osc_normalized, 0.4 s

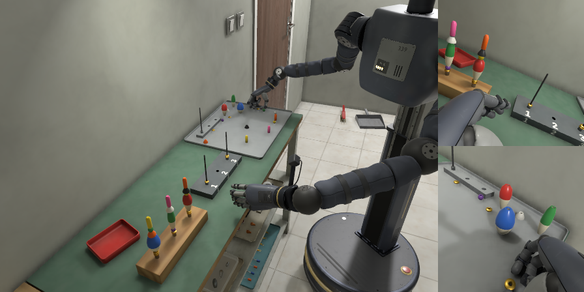R 235 -617 1, 24 28 -93, 83 -56 4, 12, tips 18 28 107, 17 66 108, 6 43 74, -10 40 66, -22 39 60. L 665 15 111, -30 -79 -54, -92 38 -4, 96, tips 15 12 123, 21 -106 124, 4 -106 125, -12 -107 122, -28 -104 102. Base. Camera 1077 660 755, -36 -76 -54, -89 46 -5

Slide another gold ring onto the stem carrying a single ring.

[0.000, 0.000, 0.000, 0.000, 0.000, 0.000, 0.95, 0.000, 0.030, -0.005, 0.011, -0.061, 0.001, 0.000, 0.000, 0.000, 0.000, 0.000, 0.000, 0.000, 0.000, 0.000, 0.000, 0.000, 0.000, 0.000, 0.000, 0.000, -1.00, 0.000, 0.000, 0.000, 0.000, 0.000, 0.000, 0.000, 0.000, 0.000, 0.000, 0.000, 0.000, 0.000, 0.000, 0.000, 0.000, 0.000, 0.000]
